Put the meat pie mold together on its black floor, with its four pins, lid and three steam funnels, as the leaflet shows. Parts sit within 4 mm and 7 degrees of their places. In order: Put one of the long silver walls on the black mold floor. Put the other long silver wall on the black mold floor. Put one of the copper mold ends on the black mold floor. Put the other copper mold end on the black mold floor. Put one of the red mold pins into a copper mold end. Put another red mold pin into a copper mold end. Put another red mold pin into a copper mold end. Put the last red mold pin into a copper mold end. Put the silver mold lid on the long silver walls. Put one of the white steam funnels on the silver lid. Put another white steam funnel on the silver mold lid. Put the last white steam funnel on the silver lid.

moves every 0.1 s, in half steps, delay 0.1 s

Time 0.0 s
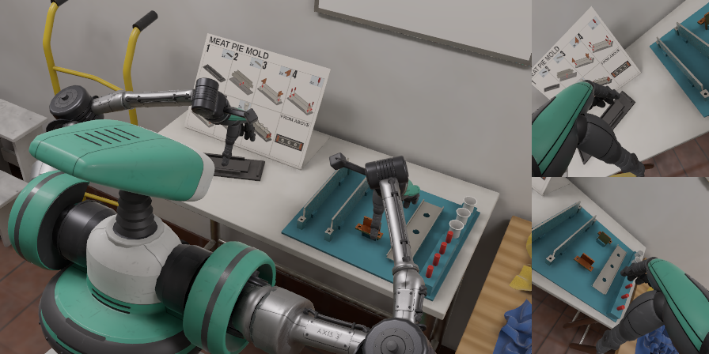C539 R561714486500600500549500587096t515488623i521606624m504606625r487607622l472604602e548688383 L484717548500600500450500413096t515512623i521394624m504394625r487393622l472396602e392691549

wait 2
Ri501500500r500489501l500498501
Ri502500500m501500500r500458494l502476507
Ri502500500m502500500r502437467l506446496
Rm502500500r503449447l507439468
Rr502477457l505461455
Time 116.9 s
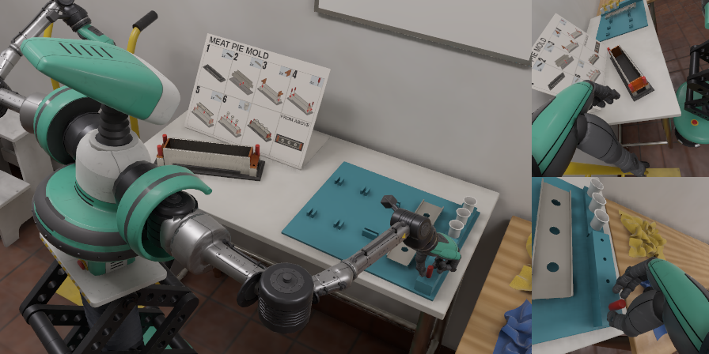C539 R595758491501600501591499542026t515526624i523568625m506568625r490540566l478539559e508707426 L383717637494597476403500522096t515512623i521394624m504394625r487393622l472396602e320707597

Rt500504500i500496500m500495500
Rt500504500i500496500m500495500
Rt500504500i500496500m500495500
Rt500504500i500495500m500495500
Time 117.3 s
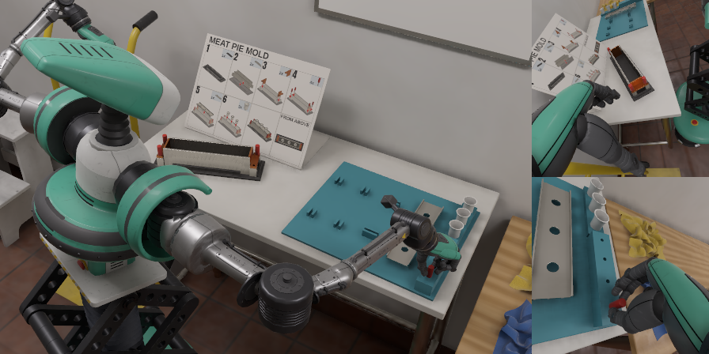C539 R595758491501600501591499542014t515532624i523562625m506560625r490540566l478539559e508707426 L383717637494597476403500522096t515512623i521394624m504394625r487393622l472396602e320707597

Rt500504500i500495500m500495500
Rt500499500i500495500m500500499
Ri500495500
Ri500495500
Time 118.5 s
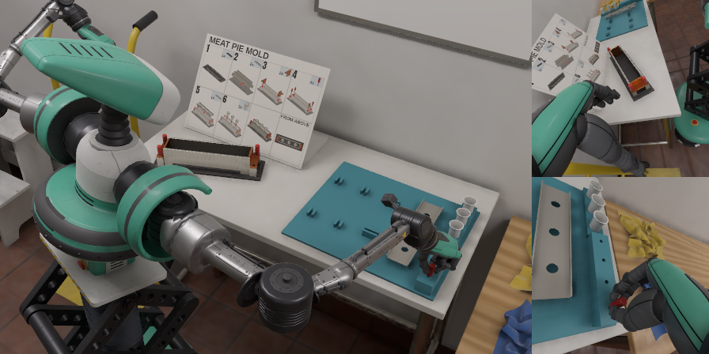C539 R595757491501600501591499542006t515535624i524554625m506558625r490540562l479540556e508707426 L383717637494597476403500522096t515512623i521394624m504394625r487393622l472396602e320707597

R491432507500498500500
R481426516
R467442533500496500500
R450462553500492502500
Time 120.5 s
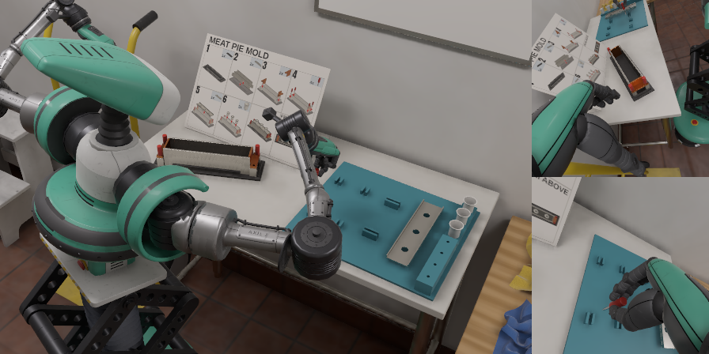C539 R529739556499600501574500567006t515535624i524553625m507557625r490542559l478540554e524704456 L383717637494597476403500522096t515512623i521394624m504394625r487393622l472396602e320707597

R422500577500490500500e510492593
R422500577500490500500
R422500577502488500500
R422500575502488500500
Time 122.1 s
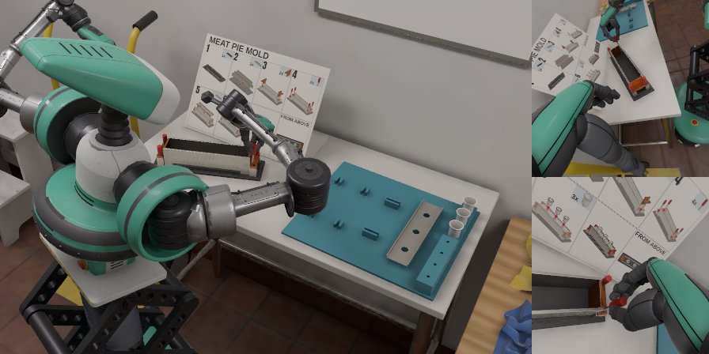C539 R491749594498600501562500579006t515535624i524553625m507557625r490542559l478540554e522705500 L383717637494597476403500522096t515512623i521394624m504394625r487393622l472396602e320707597

R502504496503500494500
R502504496501500494500
R500504498
R500504500
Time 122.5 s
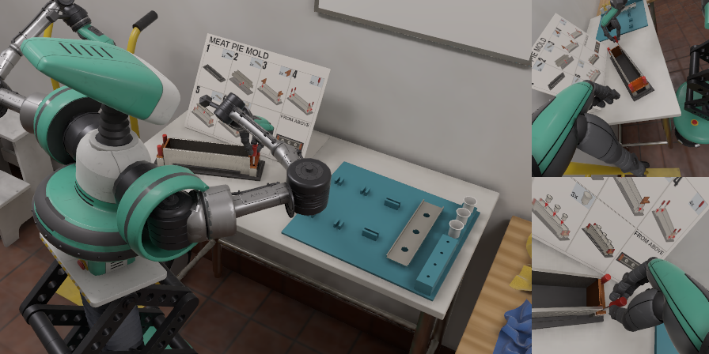C539 R492750593503600503561496579006t515535624i524553625m507557625r490542559l478540554e522705500 L383717637494597476403500522096t515512623i521394624m504394625r487393622l472396602e320707597

R500506500
R500506500
R500506500
R500506500
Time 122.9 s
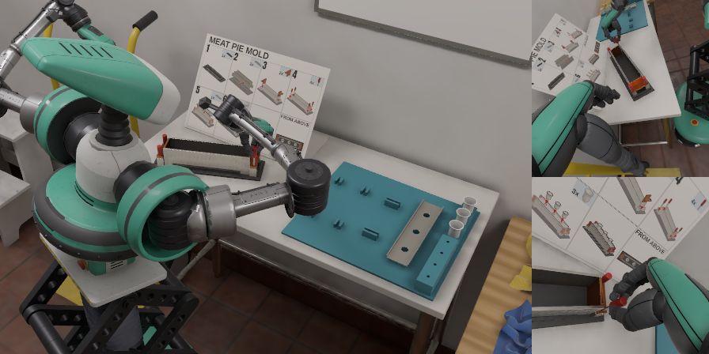C539 R492751593503600503561496579006t515535624i524553625m507557625r490542559l478540554e522706500 L383717637494597476403500522096t515512623i521394624m504394625r487393622l472396602e320707597

R500508498
R500508498
R500510500
R500508500
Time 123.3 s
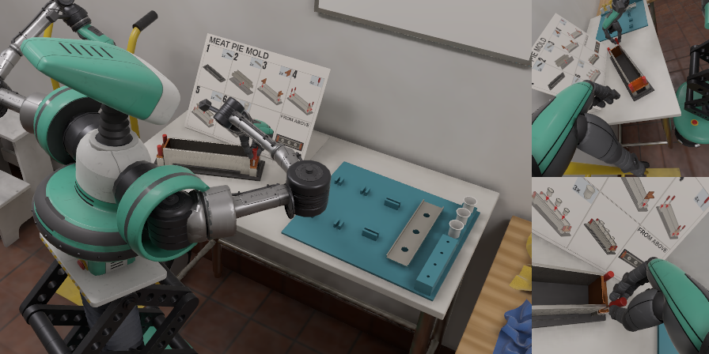C539 R492752593503600502562496579006t515535624i524553625m507557625r490542559l478540554e522707500 L383717637494597476403500522096t515512623i521394624m504394625r487393622l472396602e320707597

R500504500
R500502498
hold
hold
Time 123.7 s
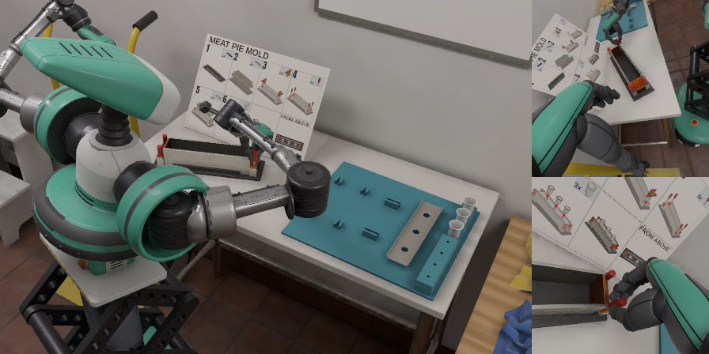C539 R492754593503600503561496579006t515535624i524553625m507557625r490542559l478540554e522707500 L383717637494597476403500522096t515512623i521394624m504394625r487393622l472396602e320707597

R500504500
R500510500500500498500
R500514500
R498514500
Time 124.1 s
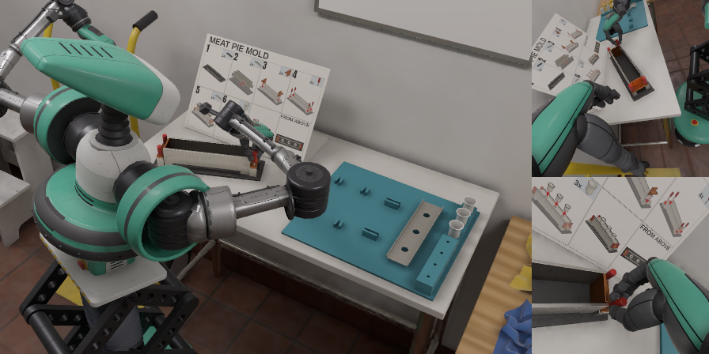C539 R492755593504600503561496579006t515535624i524553625m507557625r490542559l478540554e522708500 L383717637494597476403500522096t515512623i521394624m504394625r487393622l472396602e320707597

R498514500
R500512500t500504499i500500499
R500508500t500501500i500500499m500499500
Rt500499500i500501500m500501500
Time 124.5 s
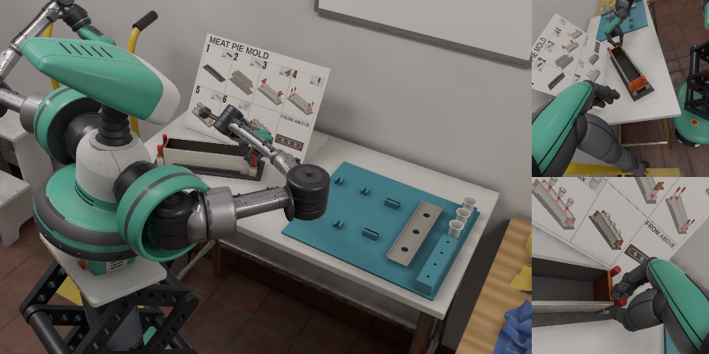C539 R491758593504600502561496579006t515535624i524553625m507557625r490542559l478540554e522710501 L383717637494597476403500522096t515512623i521394624m504394625r487393622l472396602e320707597

Rt500499500i500501501m500502500
Rt500498500i500502501m500502500
Rt500497500i500503500m500503500
Rt500495500i500507500m500505500r500500501l500500501
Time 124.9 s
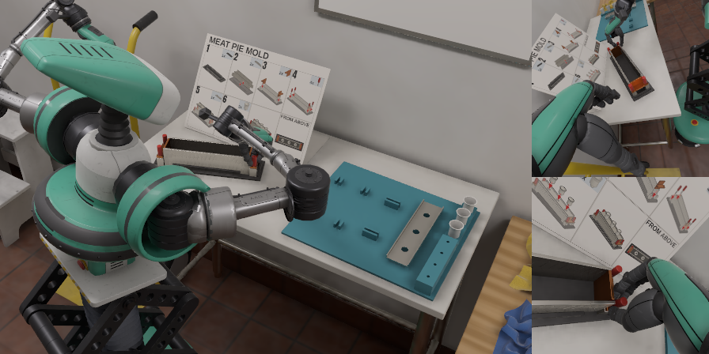C539 R491759593504600502561496579010t515533624i524555625m507560625r490542559l478540554e522710501 L383717637494597476403500522096t515512623i521394624m504394625r487393622l472396602e320707597

Rt500497500i500508500m500504500r500499503l500500502
Rt500499500r500499505l500500503
Rl500500502
R500496500r500499503l500500502
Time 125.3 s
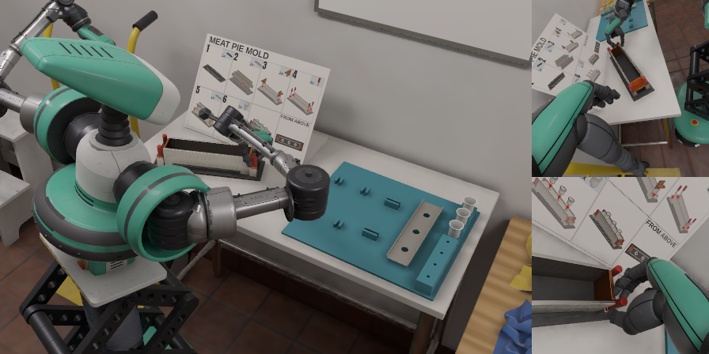C539 R491759593504600502561496579019t515529624i524563625m507564625r490541563l478540556e522710501 L383717637494597476403500522096t515512623i521394624m504394625r487393622l472396602e320707597

R500476500r500500502
R502454496500498500500t500498500i500503500m500502500e502474496
R515448483500492500500t500492500i500508500m500508500r500500501l501500501e510470473
R533454465500484500500t500487500i500513500m500513500e519478440
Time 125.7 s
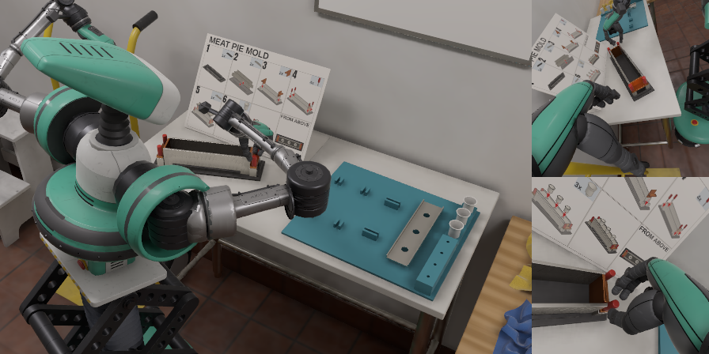C539 R492752593504600503560495580021t515529624i524565625m507565625r490541566l478540558e522707500 L383717637494597476403500522096t515512623i521394624m504394625r487393622l472396602e320707597

R553474445498476500500t500483500i500516500m500517500l500499501
R566490430498468502500t500482500i500517500m500517500l500499501
R572500423498464502500t500485500i500514500m500514500
R574500423498464502500
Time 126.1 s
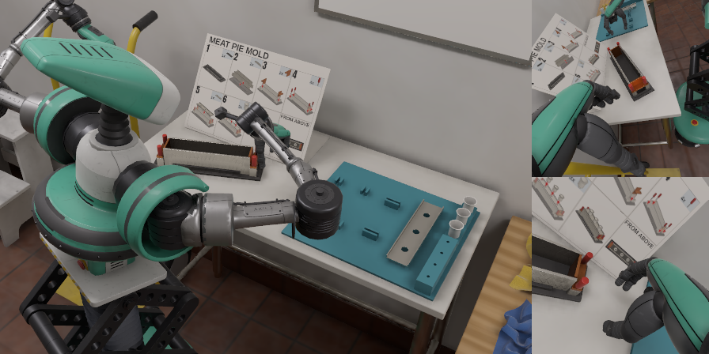C539 R504748580504600503543496590061t515509625i524585625m507585626r490540566l478539559e526705482 L383717637494597476403500522096t515512623i521394624m504394625r487393622l472396602e320707597

R572500425498466500500e490500386
R572498425498466500500e483496395
R572498423498466502500
R572500423498464502500
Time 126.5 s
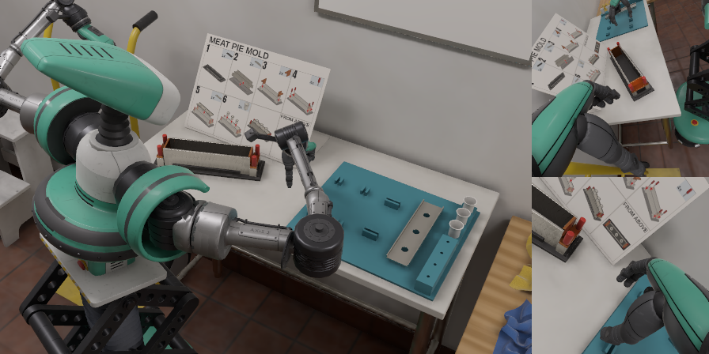C539 R519748564503600502519497598073t515503625i524590625m507591626r490540566l479539559e524706457 L383717637495597476403500522096t515512623i521394624m504394625r487393622l472396602e320708597

R572500423498464500500
R572500425498464500500
R570498426498464500500
R570500426498464502500
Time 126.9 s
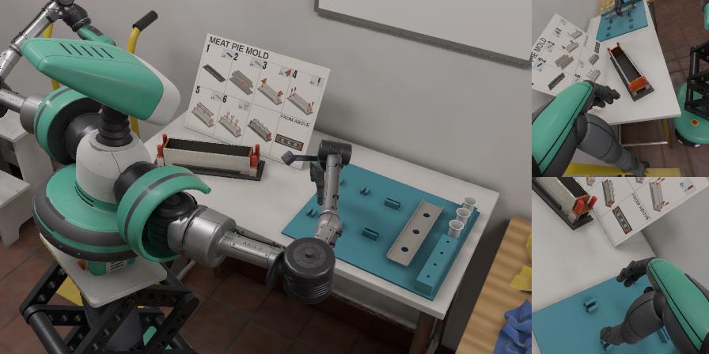C539 R535748547502600502493498600073t515503625i524590625m507591626r490540566l479539559e519707442 L383717637495597476403500522096t515512623i521394624m504394625r487393622l472396602e320708597

R570500426498464502500
R570500426498464500500e498496496
R570500426498464500500e505494508
R572498425498466500500
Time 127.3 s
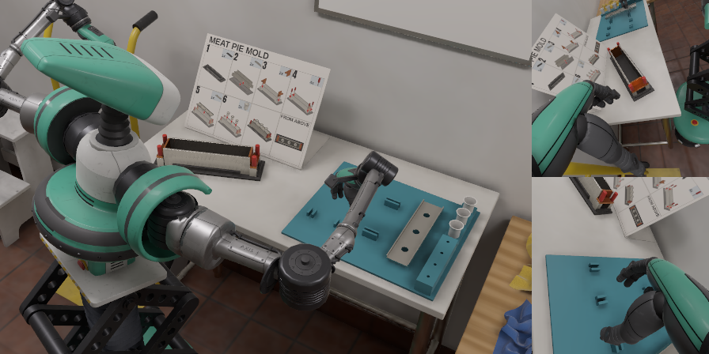C539 R551747531501600502467499594073t515503625i524590625m507591626r490540566l479539559e517708439 L383717637494597476403500522096t515512623i521394624m504394625r487393622l472396602e320707597

R570500426496466500500
R570500426496464500500
R568500430496466500500
R561502436498470498500
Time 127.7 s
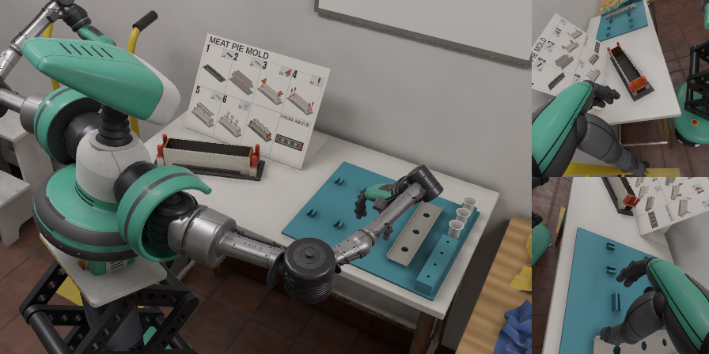C539 R564747516500600501447499585073t515503625i524590625m507591626r490540566l479539559e519708443 L383717637494597476403500522096t515512623i521394624m504394625r487393622l472396602e320708597

R542508454498478498500
R524514476496486498500
R509510491
R502504498
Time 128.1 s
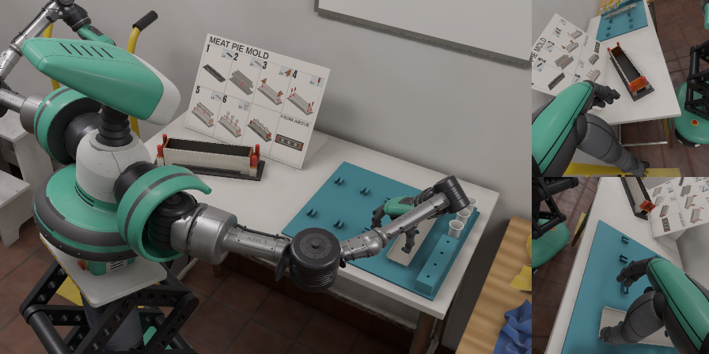C539 R574749506500600500433500574073t515503625i524590625m507591626r490540566l479539559e522708450 L383717637494597476403500522096t515512623i521394624m504394625r487393622l472396602e320708597

hold
hold
B500499501
B502492510
B506479527
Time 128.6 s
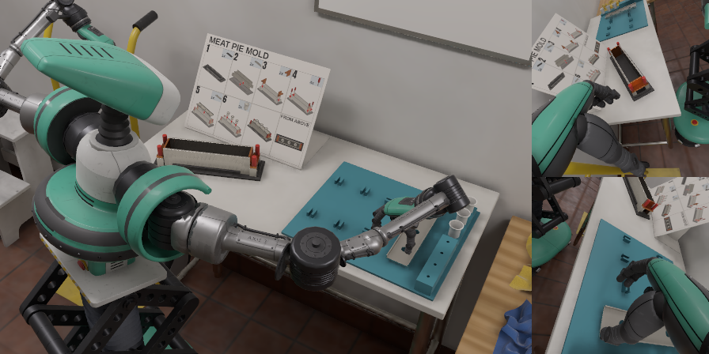C539 R575749506501600499433501574073t515503625i524590625m507591626r490540566l479539559e522708451 L383717637495597476402500522096t515512623i521394624m504394625r487393622l472396602e320708597

B510466544
B513458555
B514455560
B514456558
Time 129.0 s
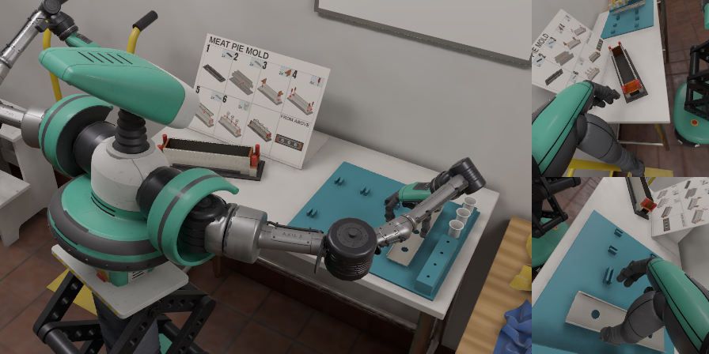C539 R587750520501600500423501564073t515503625i524590625m507591626r490540566l479539559e540708457 L379717623498597476400500508096t515512623i521394624m504394625r487393622l472396602e322708579

B511463548
R496496504500500500500 B507475533
B503489515
hold
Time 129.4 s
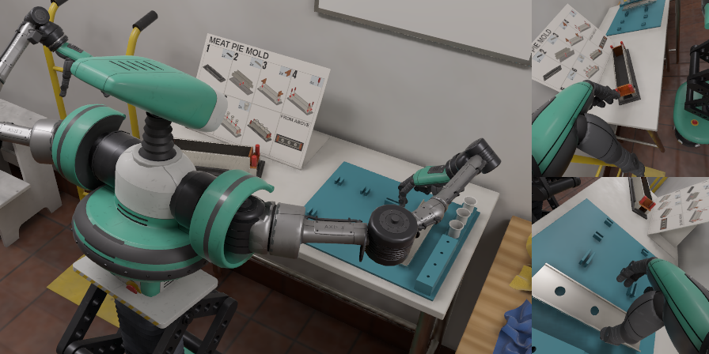C539 R597750535500600500416500554073t515503625i524590625m507591626r490540566l479539559e560708468 L378717611501597476400499496096t515512623i521394624m504394625r487393622l472396602e326708557

hold
R496516498
R499538492
R499550490500502502500
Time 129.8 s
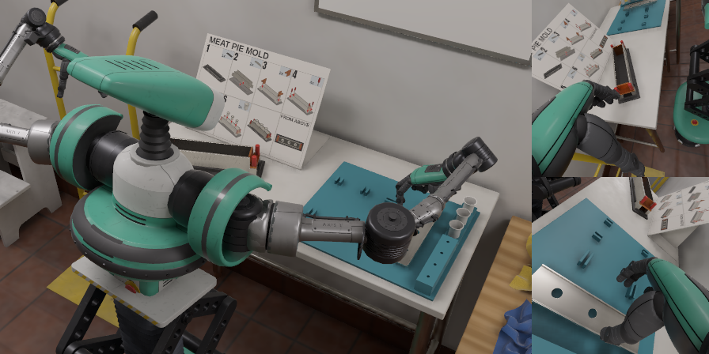C539 R596752535501600499415501553073t515503625i524590625m507591626r490540566l479539559e560709468 L376717611501597475400500496096t515512623i521394624m504394625r487393622l472396602e326708556

R497552494
R496548498
R496542498
R498538498
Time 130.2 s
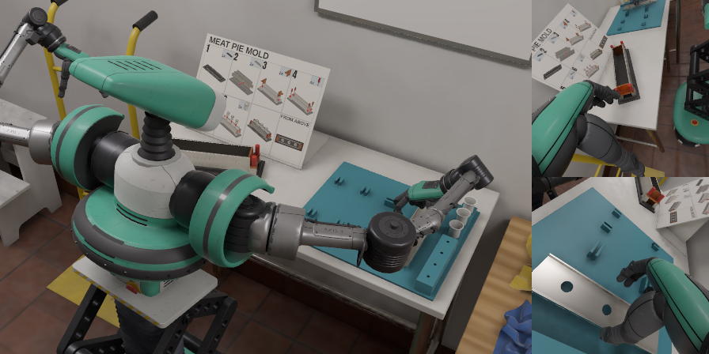C539 R595762534500600499416500554073t515503625i524590625m507591626r490540566l479539559e560712466 L377717611501597476400500496096t515512623i521394624m504394625r487393622l472396602e327708556

R500532498
R502518500
hold
hold
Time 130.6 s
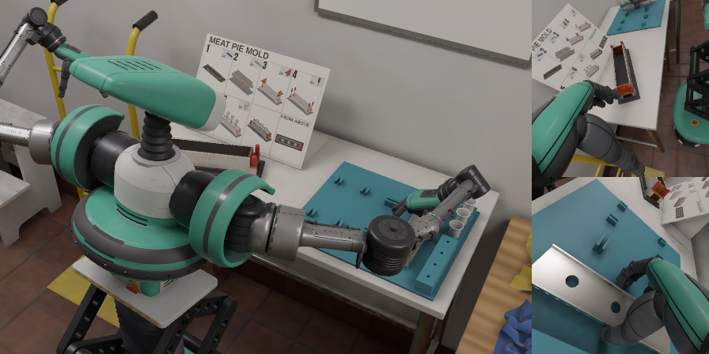C539 R595768534500600500416500554073t515503625i524590625m507591626r490540566l479539559e560714466 L377717611501597476400500496096t515512623i521394624m504394625r487393622l472396602e327708556

Rt500502500i500497500m500497500
Rt500504500i500495500m500495500
Rt500504500i500495500
Rt500499500i500495500m500495500
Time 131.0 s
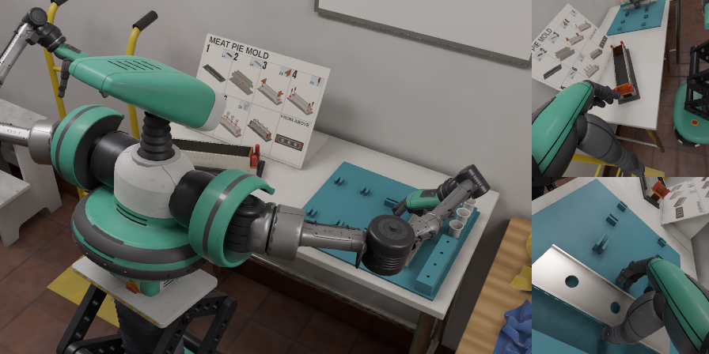C539 R595768534500600500416500554068t515504625i524587625m507587626r490540566l479539559e560714466 L377717611501597476400500496096t515512623i521394624m504394625r487393622l472396602e327708556

Ri500495500m500495500
Ri500495500m500495500
Ri500495500m500495500
Ri500495500m500495500
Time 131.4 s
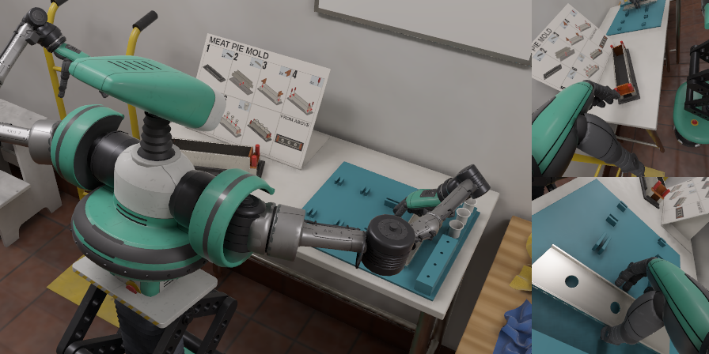C539 R595768534500600500416500554064t515503625i524582625m507582626r490540566l479539559e560714466 L377717611501597476400500496096t515512623i521394624m504394625r487393622l472396602e327708556

Ri500495500m500494500
Ri500495500m500494500
Ri500495500m500494500
Ri500495500m500497500
